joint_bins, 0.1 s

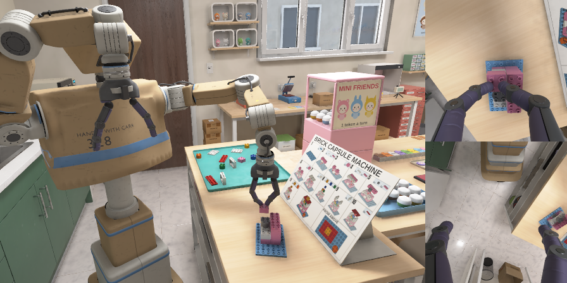R joints 149 -8 -114 72 -83 64 71, 343 -56 419, 0 0 -100, 0 100 0, 126, tips 0 -74 146, 0 74 147. L joints 102 40 -116 84 -72 11 -3, 435 355 110, 0 0 -100, 73 68 0, 6, tips 0 11 146, 0 -12 147. Torso joints 542. Base. Camera 1002 -283 629, -76 57 -33, 61 79 -4

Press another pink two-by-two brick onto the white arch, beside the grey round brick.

128 128 128 128 128 128 128 255 128 128 128 128 128 128 128 125 128 125 128 129 127 0 128 128 128 128 128 128 128 128 128 128
